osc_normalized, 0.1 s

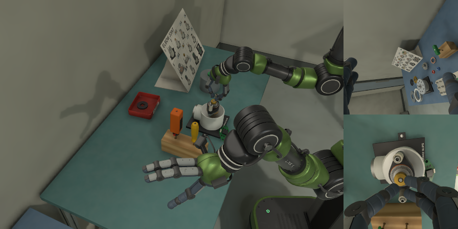R 516 -280 1000, 9 -3 -100, -90 42 -10, 6, tips 0 -11 145, 12 14 147, -12 11 147. L 717 391 1312, 92 25 -32, -31 -8 -95, 126, tips 0 75 145, 12 -74 147, -12 -74 147. Base. Camera 696 751 1888, 1 -72 -70, -100 -1 0

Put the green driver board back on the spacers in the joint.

[0.000, 0.000, 0.000, 0.000, 0.000, 0.000, 1.00, 0.000, 0.010, 0.001, 0.000, -0.010, 0.000, 0.000, -0.008, 0.000, 0.000, 0.000, 0.000, 0.000, 0.000, 0.000, -1.00, 0.000, 0.000, 0.000, 0.000, 0.000, 0.000, 0.000, 0.000, 0.000, 0.000, 0.000, 0.000]
